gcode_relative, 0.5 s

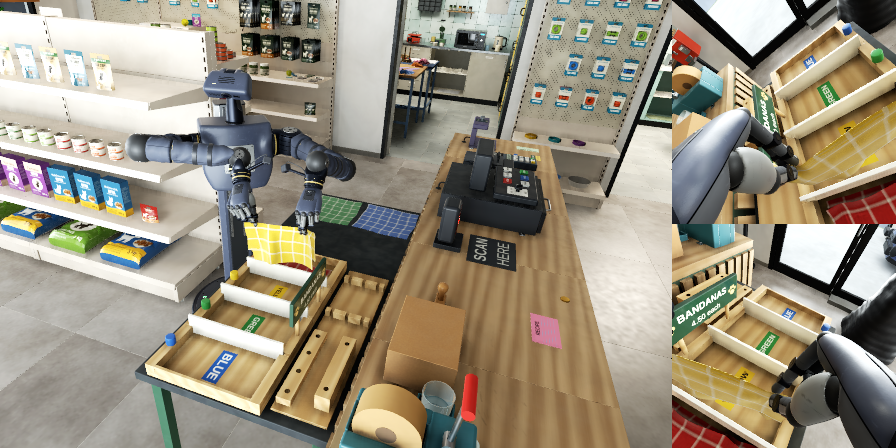R 582 -29 241, 20 31 -93, 84 -54 0, 0, tips 15 34 125, 19 47 124, 6 45 63, -10 43 56, -22 42 51. L 670 113 243, 1 2 -100, -84 54 0, 0, tips 14 -39 125, 23 -50 125, 8 -50 126, -10 -43 56, -22 -42 51. Base. Camera 1806 -231 929, -81 32 -49, 34 94 5

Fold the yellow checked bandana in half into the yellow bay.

T1 G91 G1 X0.4 Y1.3 Z0.7 A0.1 B0.0 C0.5 S0.5
T2 G91 G1 X-0.1 Y1.4 Z-0.1 A-0.4 B0.1 C0.5 S0.0
M100 (base) 0.0 0.0 -1.1
